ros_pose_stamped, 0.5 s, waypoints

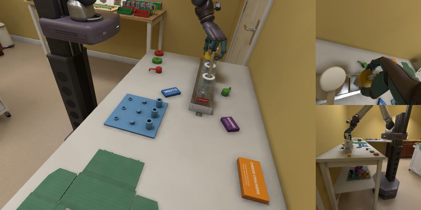R 626 69 1001, 0 0 -100, 84 -55 0, 49, tips 14 12 124, 24 75 126, 7 76 125, -10 43 56, -22 42 51. Base. Camera 582 -708 1289, -18 76 -63, 96 28 7
pose: {position: {x: 0.6261, y: 0.0687, z: 1.0012}, orientation: {x: -0.880, y: -0.476, z: -0.001, w: 0.002}}
gripper: {position: 0.0488}
thumb: {thumb_x: 0.0138, thumb_y: 0.0118, thumb_z: 0.1242}
index: {index_x: 0.0244, index_y: 0.0749, index_z: 0.1255}
middle: {middle_x: 0.0069, middle_y: 0.0763, middle_z: 0.1249}
ring: {ring_x: -0.0103, ring_y: 0.0432, ring_z: 0.0560}
little: {little_x: -0.0217, little_y: 0.0420, little_z: 0.0507}
base: {forward: 0.0000, left: 0.0000, turn_left: 0.000}

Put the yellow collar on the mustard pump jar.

pose: {position: {x: 0.6223, y: 0.0689, z: 0.9972}, orientation: {x: -0.998, y: 0.066, z: 0.003, w: 0.000}}
gripper: {position: 0.0337}
thumb: {thumb_x: 0.0170, thumb_y: 0.0428, thumb_z: 0.1182}
index: {index_x: 0.0227, index_y: 0.0597, index_z: 0.1226}
middle: {middle_x: 0.0056, middle_y: 0.0597, middle_z: 0.1206}
ring: {ring_x: -0.0107, ring_y: 0.0428, ring_z: 0.0558}
little: {little_x: -0.0212, little_y: 0.0421, little_z: 0.0505}
base: {forward: 0.0002, left: 0.0000, turn_left: 0.000}
